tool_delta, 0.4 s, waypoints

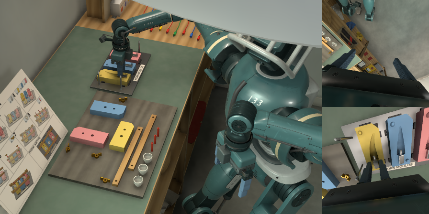R -119 1274 1653, 0 100 0, 25 0 97, 21. L 216 991 855, 0 100 0, 42 0 -91, 110. Base. Camera 1336, 2 66 75, 100 -4 0

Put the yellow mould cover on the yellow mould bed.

R489466457500500486538 L500500500 B500500500
